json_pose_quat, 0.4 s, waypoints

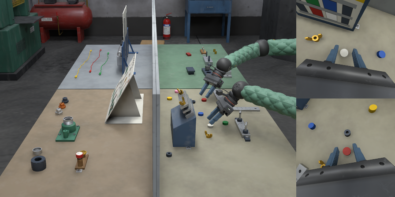R 942 -36 921, 54 42 -73, 62 -79 0, 43. L 932 309 922, 66 8 -74, 12 -99 0, 44. Camera 1111 2035 1730, 7 -92 -38, -100 -7 -1
{"right": {"position": [0.942, -0.036, 0.921], "rotation": [0.120, -0.879, -0.305, -0.346], "gripper": 0.043}, "left": {"position": [0.932, 0.309, 0.922], "rotation": [0.023, -0.932, -0.055, -0.358], "gripper": 0.044}}

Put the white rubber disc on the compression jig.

{"left": {"position": [0.932, 0.310, 0.898]}}
